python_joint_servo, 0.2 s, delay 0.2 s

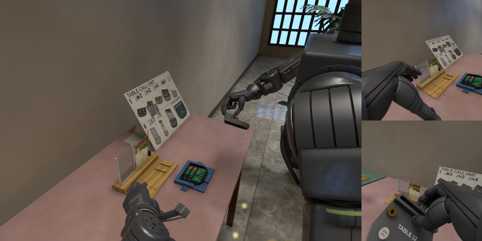R joints 55 105 -94 144 -15 -5 122, 326 -229 252, 10 60 -79, 97 11 21, 14, tips 12 24 104, 20 51 105, 4 51 105, -9 36 47, -18 35 42. L joints -21 25 15 124 79 -61 -20, 379 196 182, 9 -61 -78, -86 35 -36, 81, tips 13 10 103, 18 -89 104, 3 -89 105, -11 -90 102, -24 -88 86. Torso joints 830. Base. Camera 121 520 630, 43 -77 -47, -88 -48 0
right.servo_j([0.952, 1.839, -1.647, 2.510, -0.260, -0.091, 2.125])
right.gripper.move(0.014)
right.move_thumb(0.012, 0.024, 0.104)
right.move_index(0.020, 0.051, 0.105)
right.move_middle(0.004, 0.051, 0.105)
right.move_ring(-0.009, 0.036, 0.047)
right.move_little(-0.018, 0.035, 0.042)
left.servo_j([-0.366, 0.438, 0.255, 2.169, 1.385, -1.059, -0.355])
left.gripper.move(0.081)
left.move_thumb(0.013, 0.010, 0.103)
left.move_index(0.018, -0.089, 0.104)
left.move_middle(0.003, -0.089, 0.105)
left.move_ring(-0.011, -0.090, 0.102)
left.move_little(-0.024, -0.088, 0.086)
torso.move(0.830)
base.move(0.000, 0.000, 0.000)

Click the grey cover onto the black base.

right.servo_j([0.795, 1.705, -1.409, 2.510, 0.117, -0.302, 1.807])
right.gripper.move(0.000)
right.move_thumb(0.016, 0.052, 0.092)
right.move_index(0.017, 0.037, 0.100)
right.move_middle(0.005, 0.037, 0.099)
right.move_ring(-0.009, 0.036, 0.046)
left.servo_j([-0.366, 0.437, 0.255, 2.167, 1.385, -1.058, -0.358])
